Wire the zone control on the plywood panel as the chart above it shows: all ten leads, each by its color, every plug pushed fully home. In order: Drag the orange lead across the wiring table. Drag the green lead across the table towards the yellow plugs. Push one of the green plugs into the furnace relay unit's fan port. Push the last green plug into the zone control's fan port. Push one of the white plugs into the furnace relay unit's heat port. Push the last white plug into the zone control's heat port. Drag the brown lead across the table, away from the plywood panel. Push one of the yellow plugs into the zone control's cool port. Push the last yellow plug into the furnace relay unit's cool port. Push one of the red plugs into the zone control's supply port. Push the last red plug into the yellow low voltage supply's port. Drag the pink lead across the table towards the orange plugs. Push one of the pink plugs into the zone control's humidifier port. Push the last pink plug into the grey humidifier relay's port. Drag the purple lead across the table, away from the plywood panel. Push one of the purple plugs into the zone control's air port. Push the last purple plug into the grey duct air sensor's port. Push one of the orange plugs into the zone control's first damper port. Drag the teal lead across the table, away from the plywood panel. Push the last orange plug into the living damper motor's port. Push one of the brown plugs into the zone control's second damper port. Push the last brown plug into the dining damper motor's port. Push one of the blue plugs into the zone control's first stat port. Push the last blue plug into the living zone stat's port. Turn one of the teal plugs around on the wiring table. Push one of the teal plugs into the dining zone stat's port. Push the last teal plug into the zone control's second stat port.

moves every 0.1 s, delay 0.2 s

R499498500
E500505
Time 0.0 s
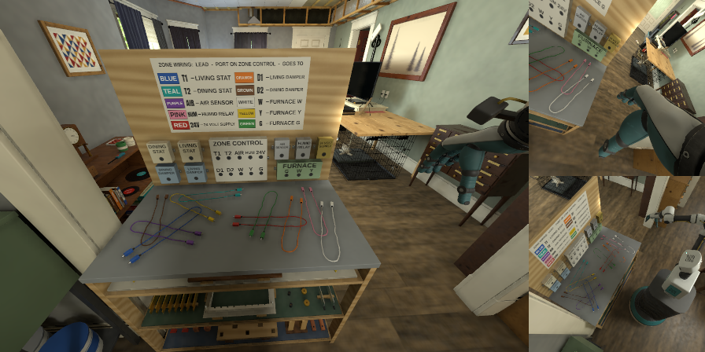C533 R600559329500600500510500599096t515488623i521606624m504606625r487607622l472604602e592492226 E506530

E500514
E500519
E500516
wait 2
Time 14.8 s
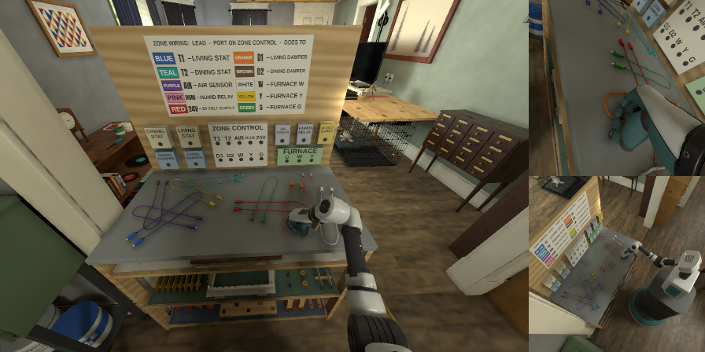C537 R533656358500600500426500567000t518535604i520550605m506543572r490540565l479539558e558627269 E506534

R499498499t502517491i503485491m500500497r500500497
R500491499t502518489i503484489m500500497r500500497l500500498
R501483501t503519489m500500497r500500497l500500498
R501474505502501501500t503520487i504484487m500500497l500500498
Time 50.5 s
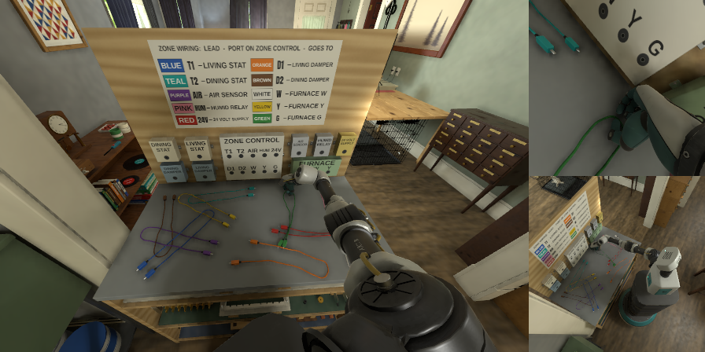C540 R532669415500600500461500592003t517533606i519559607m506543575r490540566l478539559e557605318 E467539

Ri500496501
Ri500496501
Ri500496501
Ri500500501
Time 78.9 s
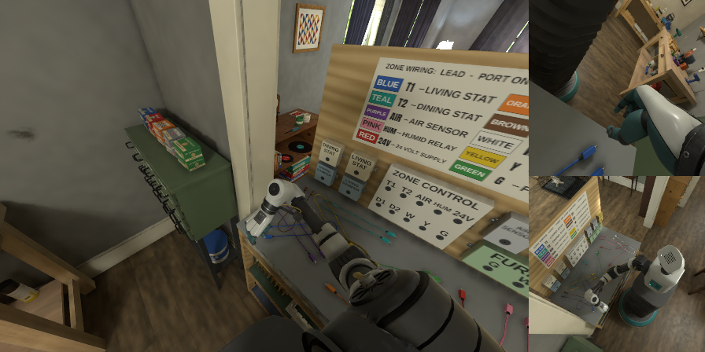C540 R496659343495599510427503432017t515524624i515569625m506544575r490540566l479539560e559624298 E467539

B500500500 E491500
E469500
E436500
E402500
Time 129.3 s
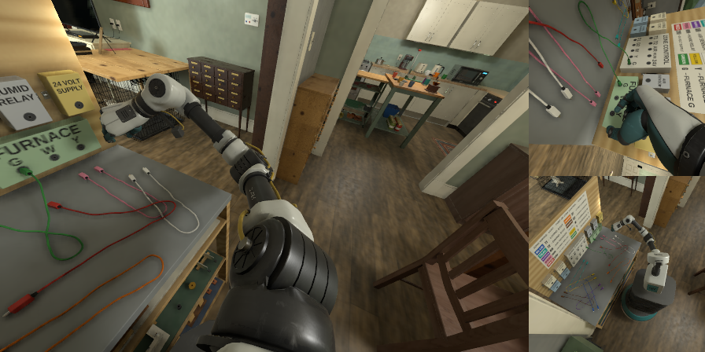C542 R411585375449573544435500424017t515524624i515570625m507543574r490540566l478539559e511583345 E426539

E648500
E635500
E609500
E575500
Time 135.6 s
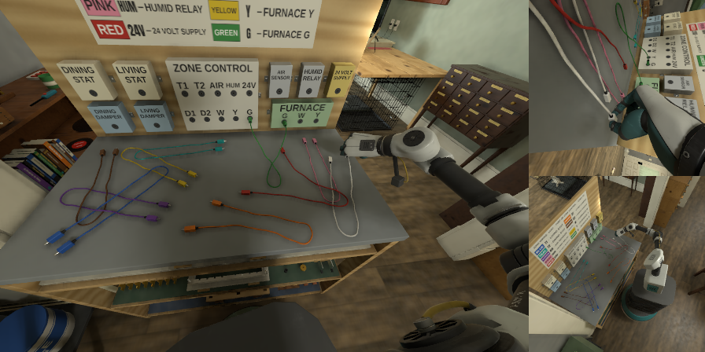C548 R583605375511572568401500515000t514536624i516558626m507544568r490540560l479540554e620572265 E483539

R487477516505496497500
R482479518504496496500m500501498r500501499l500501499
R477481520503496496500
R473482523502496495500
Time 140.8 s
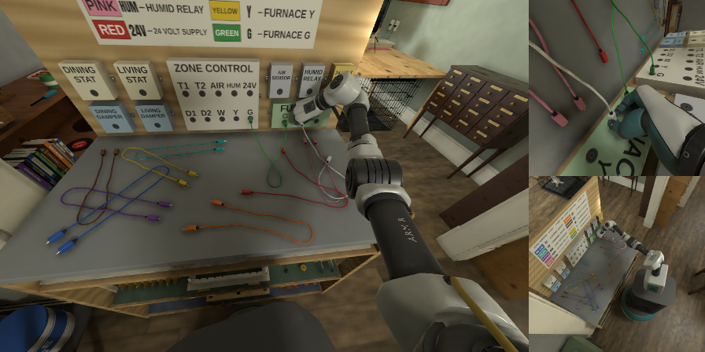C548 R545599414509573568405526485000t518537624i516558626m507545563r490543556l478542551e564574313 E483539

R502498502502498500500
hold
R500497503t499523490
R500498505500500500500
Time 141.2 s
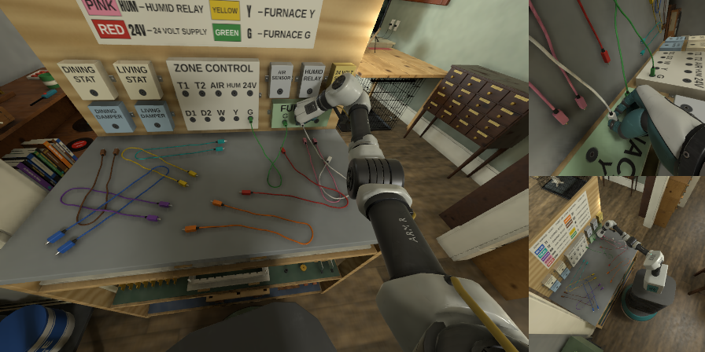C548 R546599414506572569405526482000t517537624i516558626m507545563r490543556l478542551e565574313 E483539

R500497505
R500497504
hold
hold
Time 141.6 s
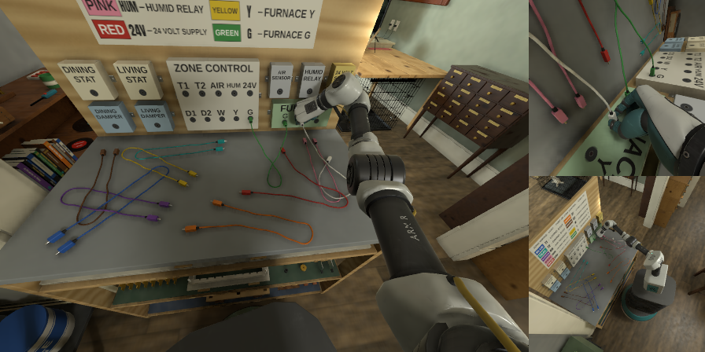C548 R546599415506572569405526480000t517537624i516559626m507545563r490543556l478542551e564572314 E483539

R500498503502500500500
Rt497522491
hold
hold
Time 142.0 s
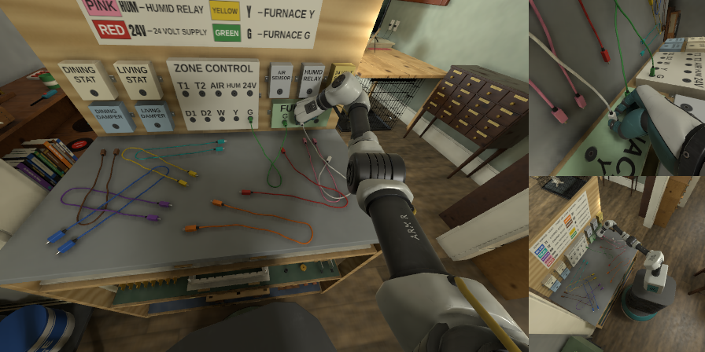C548 R545599415505572569405526480000t517537624i516559626m507545563r490543556l478542551e564571314 E483539

R500498502t498512496i502485495
R500498500500500500500t500501500i500500501
R500498498t500498500i500502500
R500498496t500496500i500503499
R500493493t499489500i499510498m500500502r500499502l500499501
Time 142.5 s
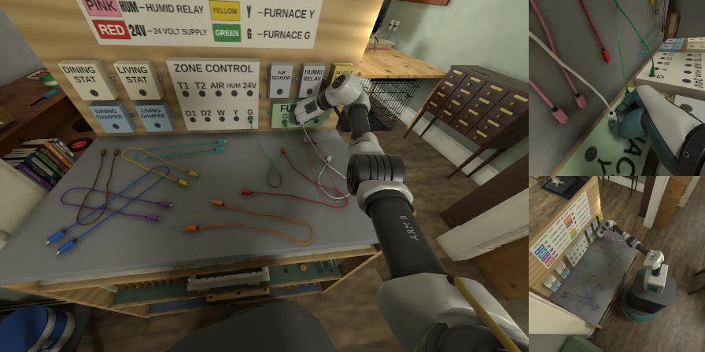C548 R546599415505572569405526480001t517537624i515560627m507545563r490543556l478542551e564572314 E483539

R501487490501501500500t498486499i499516497m500497504r500500504l501498505
R500482484501501501500t498492500i499509498m500499507r500499504l500499503
R499480479i501501499m500500506l501498503
R499479473i500496501m499501506r500497504l501498503
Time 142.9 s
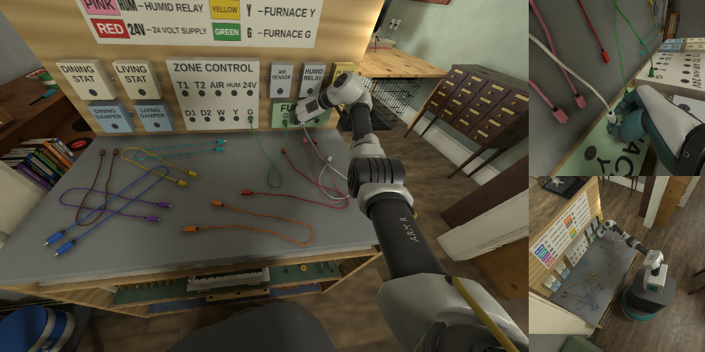C548 R546597413505572569405526480015t516527624i515570626m507544565r490542558l478541553e566574312 E483539

R499478469500502500500m499500504r500498504
R502478467500506502500t500501500i500498500r500499504
R507479468501510503500m500500502l500500502
R511485468501514505500r500500502
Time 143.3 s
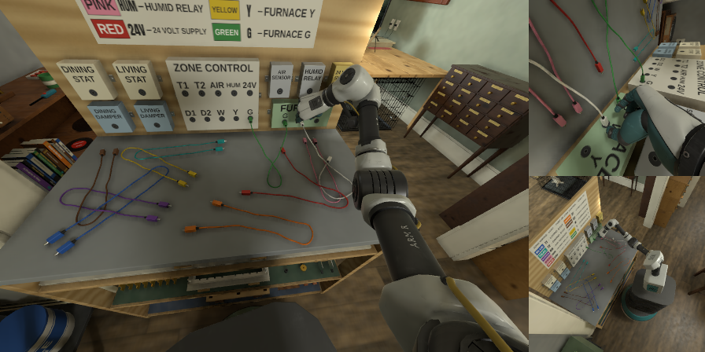C548 R546590404506572570405525482018t515524624i515571626m506543573r490540563l479538557e570581309 E483539

R513491467501517506500
R514496467501518506500l500501501
R514498466502519506500
R512500465502519506500
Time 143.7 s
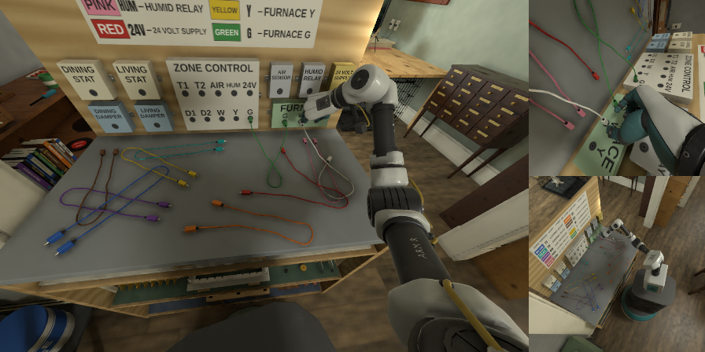C548 R550585392514571569402520499017t515524624i515570625m506543574r490540566l478538559e581588301 E483539

R510502465502519506500
R508504465502519506500
R507505465502519507500
R505506466502518507500
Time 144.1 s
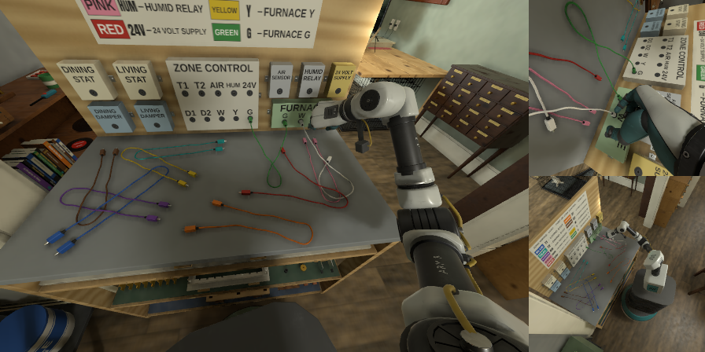C548 R555585379525571566404512524017t515524624i515570625m506543574r490540566l478539560e596590289 E483539

R505509470501516506500
R506521476500515505500
R507532486500513505500
R510536501
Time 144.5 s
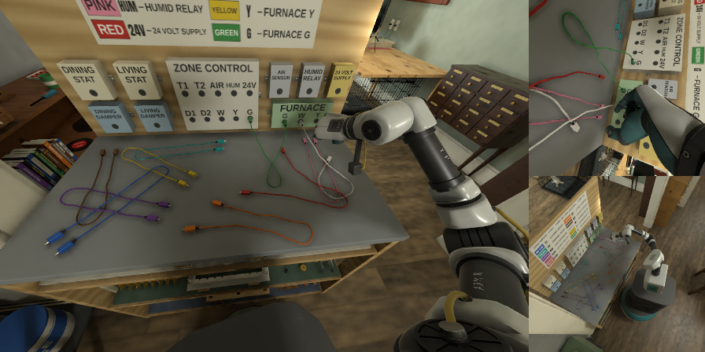C548 R558588367535571561411504546017t515524624i515570625m506543574r490540566l478539560e611582276 E483539

R513532513500503502500
R513525518
R510519515
R505510507
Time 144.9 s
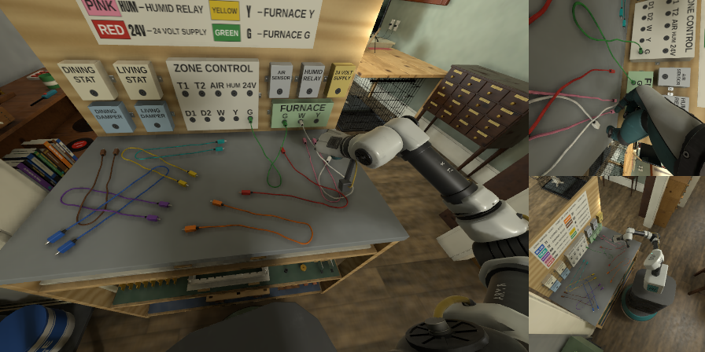C548 R562601366538573557417500556017t515524624i515570625m506543574r490540566l478539560e616579270 E483539

hold
hold
R499498499
hold
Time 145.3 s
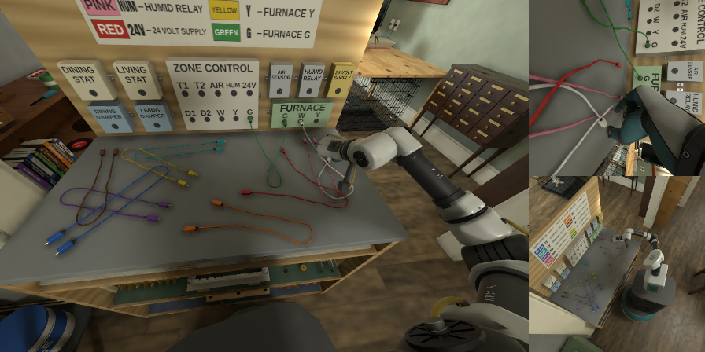C548 R565607370538573557417500556017t515524624i515570625m506543574r490540566l478539560e614583270 E483539

hold
hold
R503502503
R506506507
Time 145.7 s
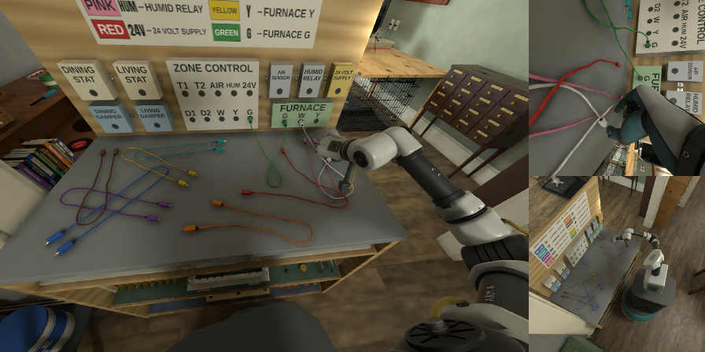C548 R565607370538573557417500556017t515524624i515570625m506543574r490540566l478539560e614583270 E483539

R508510510499500500500
R508510510
R507511508
R505511506
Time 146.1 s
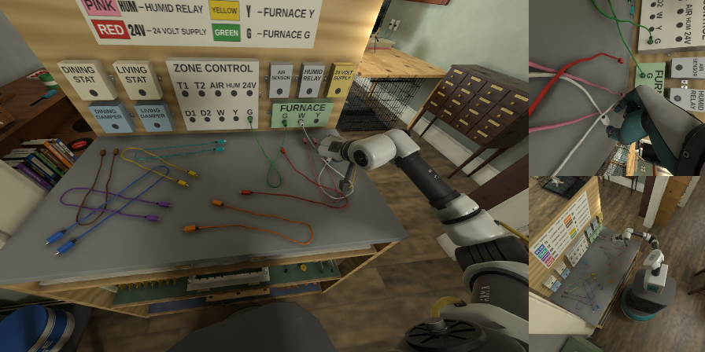C548 R567610373538573556417500556017t515524624i515570625m506543574r490540566l478539560e613585270 E483539

R503510503
R501507502
R500504500
hold
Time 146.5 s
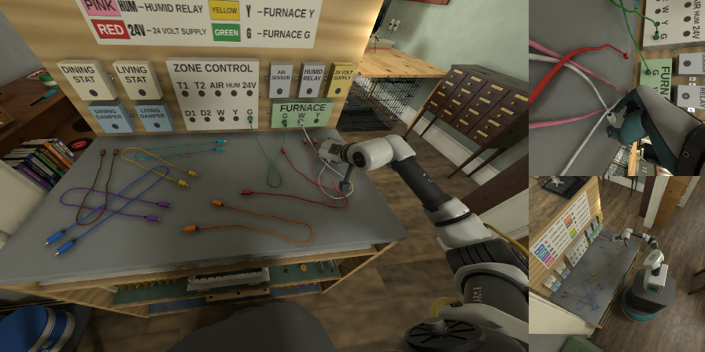C548 R569614375538574556417500556017t515524624i515570625m506543574r490540566l478539560e611589270 E483539

R499500499
hold
hold
hold
Ri500500501
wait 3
R500500499
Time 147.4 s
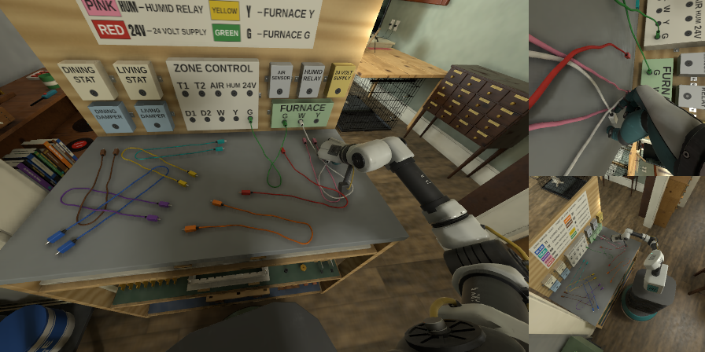C548 R569615376538573556417500556016t515524624i515569626m506543574r490540566l478539560e611590270 E483539

Rt500504500i500493500
hold
Rt500504500i501492499
Rt500504500i501491499
Rt500504500i501491499
Rt500504500
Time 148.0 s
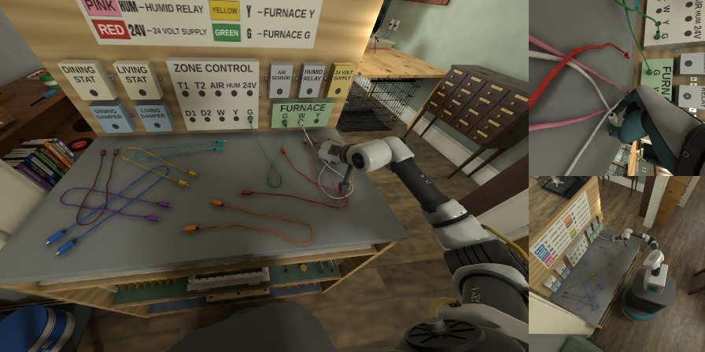C548 R569615376538573556417500556010t515528624i515564626m506543574r490540566l478539560e611590270 E483539

Rt500504500i501492499
Rt500504500i501492499
Rt500504500i501492499
Rt501505499i502491498m500500499
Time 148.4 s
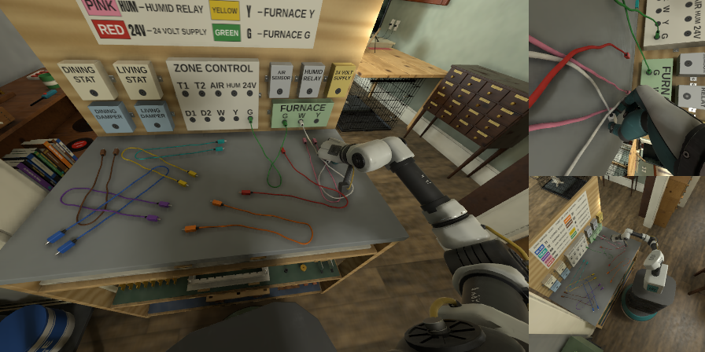C548 R569615376538573557417500556003t515533624i515559627m506543574r490540566l478539560e611590270 E483539

Rt501513496i503483494m500500497r500501498l501500498
Rt502521493i504475490r500500497
R500496498t502521492i504475489m500500497r500500497l501500497
R499487497m500500497r500500497
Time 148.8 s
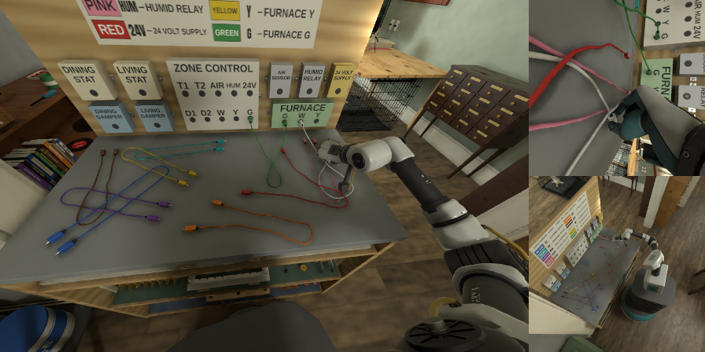C548 R569615376538573557417500556001t515534624i516557627m506543572r490540565l479539559e611590270 E483539

R495477493i502475489m500500497r500500497l501500497
R491466488500500500500t504518494i501479491m500500497r500500497
R487460480t504512497i500485495m500500497r500500497l500500498
R482456472t504510498i501487496m500500497r500501497l500500498
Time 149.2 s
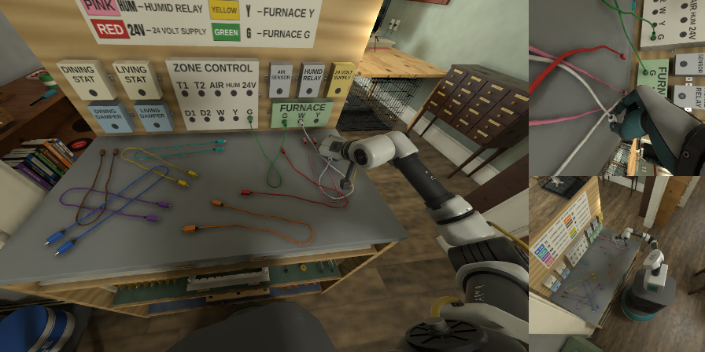C548 R568610374538573556417500556000t512535624i518556627m506543569r490540561l479539555e611587270 E483539

R477455472499499501500m500500497l500500498
R474457480499497501500t502511497m500500497r500501498l500501498
R473462495499494502500t502514496i502485495m500501498
R472468508499491503500t502513496i502486495r500501498l500501499
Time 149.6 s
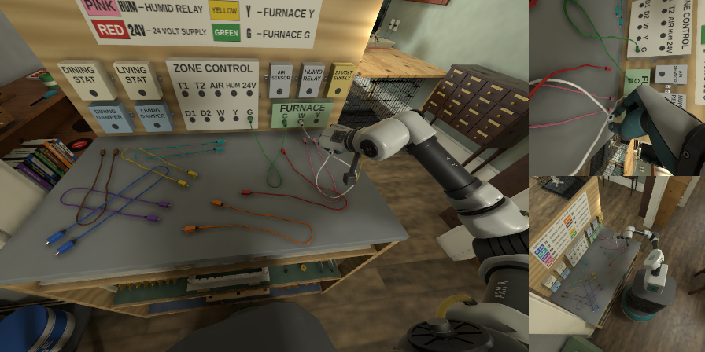C548 R562594366537574556417500556001t514533625i517556627m506543565r490541558l479539553e616577271 E483539

R471471518499489503500m500501499l500501499
R469471522499488503500r499501499
R465470524498487502500r499502499l500501499
R460471525498486502500
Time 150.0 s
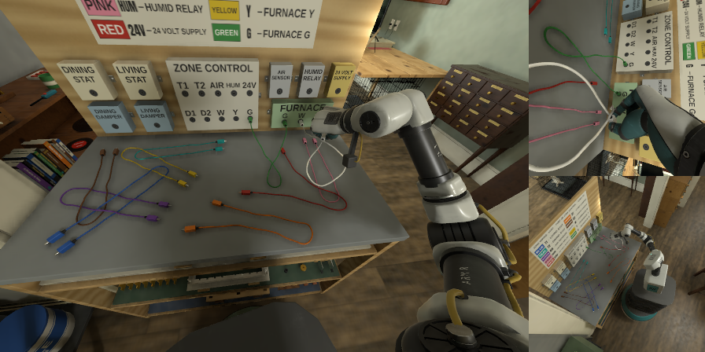C548 R551583369528576559411497545002t514533625i517555627m506545563r490542556l478541551e605586282 E483539

R453477525498486501500
R448484524499487501500t502515496i502484495
R445492521499488500500t503514496i502485495
R444499518500489500500
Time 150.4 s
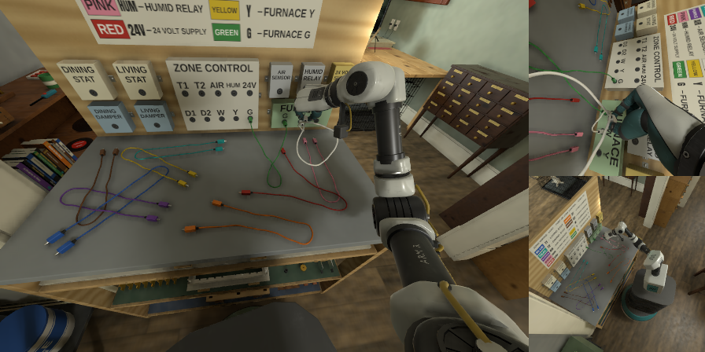C548 R535574379515578560404496529002t514533625i517555627m506545563r490543555l478542551e582591299 E483539

R443504515501489499500t503517495i502484494
R443507513501489499500t503521493i502485494
R442509511501489499500t503524492i503484493
R443511509502490499500t504521493i503485494
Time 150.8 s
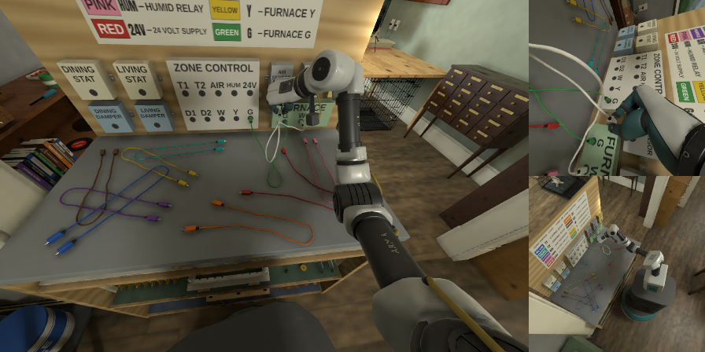C548 R514574386506579561401497514003t513531625i516553626m506545563r490543555l478542551e561590308 E483539

R443513506503491499500t504521493i504481492
R443514504503491499500t504522493i503478491
R443516502503492499500t505524492i505476490
R444518501503492499500
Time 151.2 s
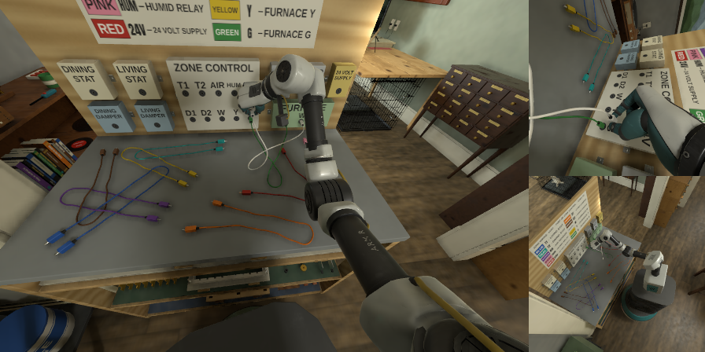C548 R492579390499577563400498501001t513533625i516555626m506545563r490543555l478542551e543590309 E483539

R449521502504493500500t505523492
R458523506504494500500
R472523510
R485519512
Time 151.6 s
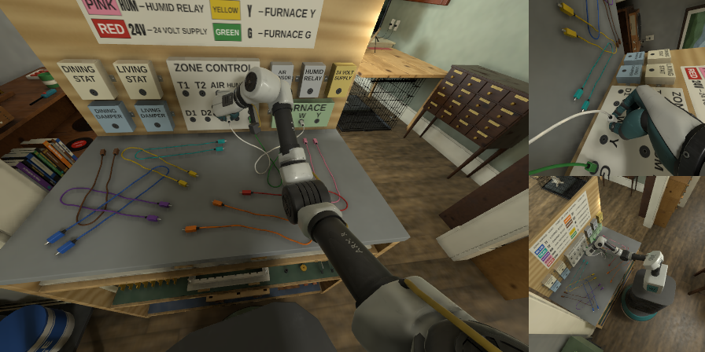C548 R472587392494575566400500491001t513534625i516555626m506545563r490543555l478542551e530590308 E483539

R494512510
R498505504
Rt504517494i503482493
Rt504512497i502487496
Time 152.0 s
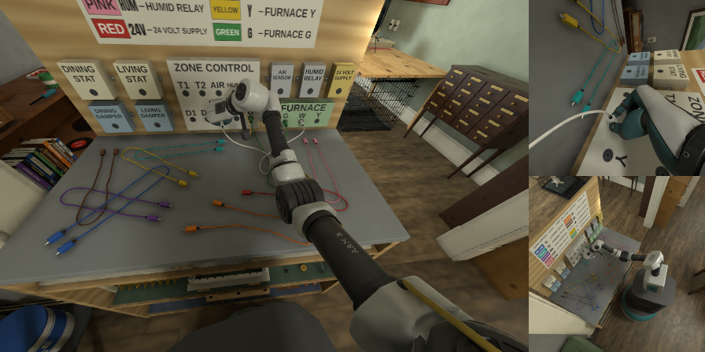C548 R466594397492574567401500489001t513534625i516555626m506545563r490543555l478542551e526589307 E483539

hold
hold
Rt503514496
hold
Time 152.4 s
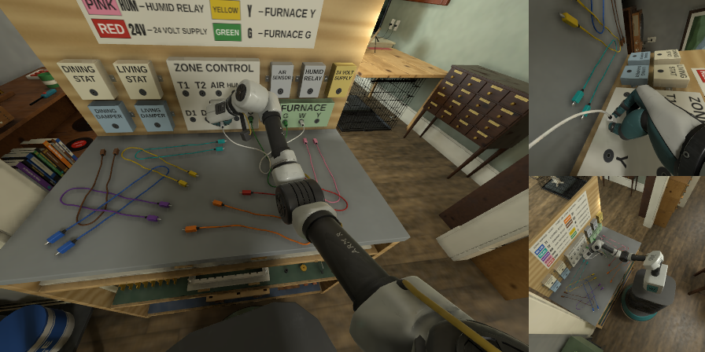C548 R466594397492574567401500489002t513532625i516555626m506545563r490543555l478542551e526589307 E483539

hold
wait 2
R498498502500502500500t503516495i502487495
R497498504499504500500i502486495
R496498505498506500500
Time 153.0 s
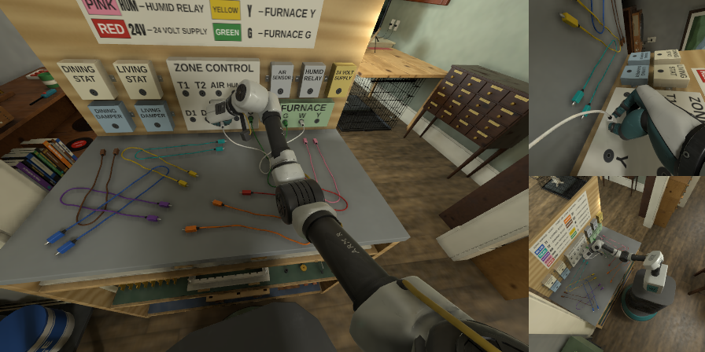C548 R466594397492574567401500489002t513532625i516554626m506545563r490543555l478542551e526589307 E483539

R496498505498506500500
R497497506
R498498506500502499500
R499498506
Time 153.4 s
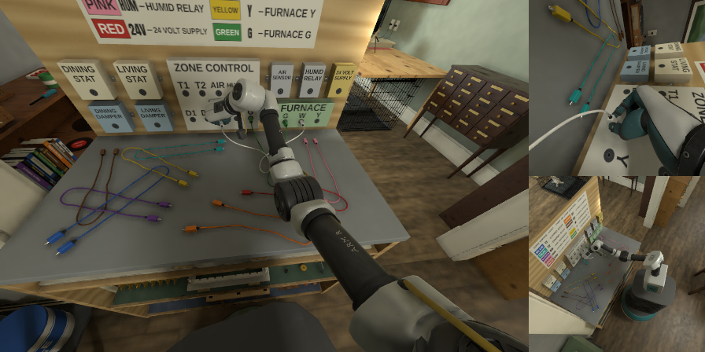C548 R465594399497575566400500495002t513533625i516555627m506545563r490543555l478542551e524587308 E483539

R499498506
R499498505
R499498505t503516495i503483494
R499497505t502518494i503481493
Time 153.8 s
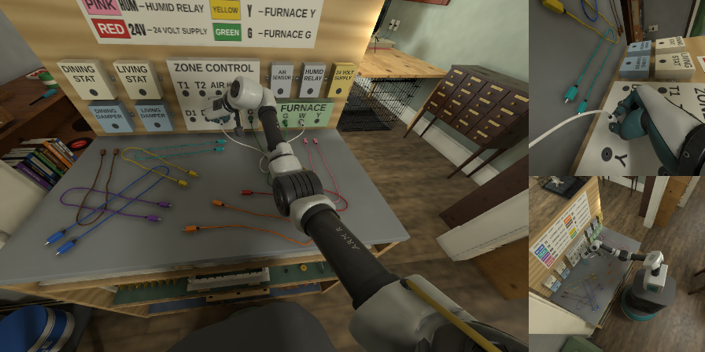C548 R465594402498576565400500497002t514533625i516555627m506545563r490543555l478542551e524583309 E483539

R499498506t502521493i504479491
R500498506t501523492i504476490
R500499506t501526491i505475489
R501499506501500500500t501528489i505473487
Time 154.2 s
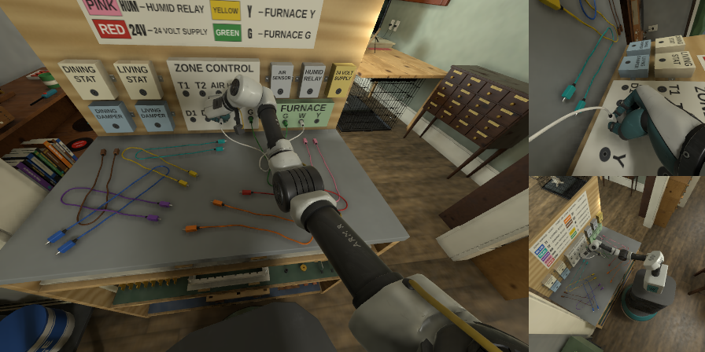C548 R464594404498576565400500497002t515533625i516555626m506545563r490543555l478542551e524580311 E483539

Rt500528489
hold
hold
hold
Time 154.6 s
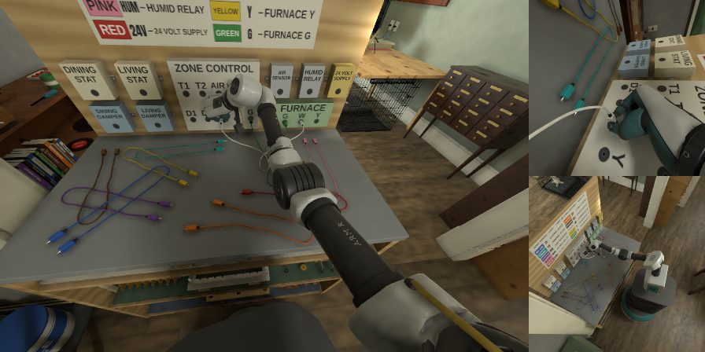C548 R464594405498576565400500496001t517533625i516554626m506545563r490543555l478542551e523579312 E483539

R503500503502497500500
R504500502503495500500
R505500502503494500500t499528489i505473487
R504500503502496500500
R502499505
